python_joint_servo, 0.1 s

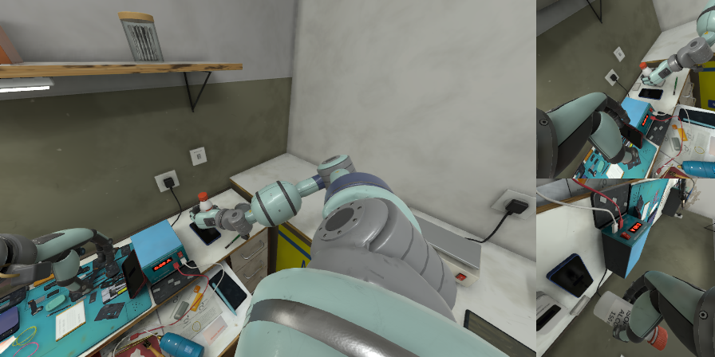R joints 40 72 -75 117 -26 -46 15, 557 -386 159, 75 -60 -26, 58 80 -18, 40, tips 15 16 124, 21 73 126, 3 71 126, -12 69 122. L joints 105 22 -103 112 -109 52 -129, 483 -64 299, 0 1 -100, -67 75 0, 45, tips 15 -17 124, 24 -76 125, 6 -77 125, -10 -40 66. Torso joints 470. Camera 96 -76 654, 42 -71 -56, -85 -52 1
right.servo_j([0.694, 1.261, -1.315, 2.035, -0.460, -0.797, 0.265])
right.gripper.move(0.040)
right.move_thumb(0.015, 0.016, 0.124)
right.move_index(0.021, 0.073, 0.126)
right.move_middle(0.003, 0.071, 0.126)
right.move_ring(-0.012, 0.069, 0.122)
left.servo_j([1.828, 0.386, -1.795, 1.951, -1.910, 0.911, -2.244])
left.gripper.move(0.045)
left.move_thumb(0.015, -0.017, 0.124)
left.move_index(0.024, -0.076, 0.125)
left.move_middle(0.006, -0.077, 0.125)
left.move_ring(-0.010, -0.040, 0.066)
torso.move(0.470)

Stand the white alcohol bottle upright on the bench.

right.servo_j([0.763, 1.214, -1.324, 1.890, -0.378, -0.811, 0.267])
right.gripper.move(0.025)
right.move_thumb(0.016, 0.048, 0.116)
right.move_index(0.020, 0.054, 0.121)
right.move_middle(0.004, 0.059, 0.121)
right.move_ring(-0.013, 0.065, 0.121)
left.servo_j([1.827, 0.386, -1.795, 1.951, -1.911, 0.911, -2.244])
